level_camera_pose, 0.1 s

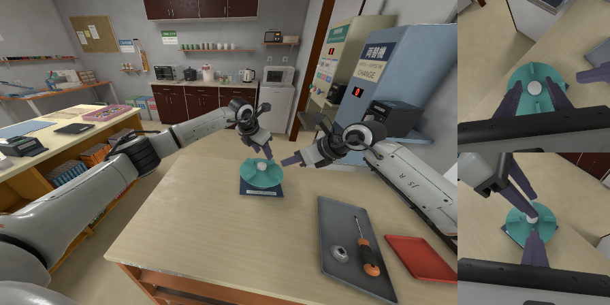R 212 348 452, -33 74 58, 87 0 50, 0. L 148 363 536, 44 83 34, 62 0 -79, 56. Base. Camera 531, 0 56 83, 100 0 0
R553587363467574558587500550000 L537591384544583534562500421056 B500500500

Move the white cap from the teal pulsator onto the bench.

R552591366467574558587500550000 L537594384544583534562500421056
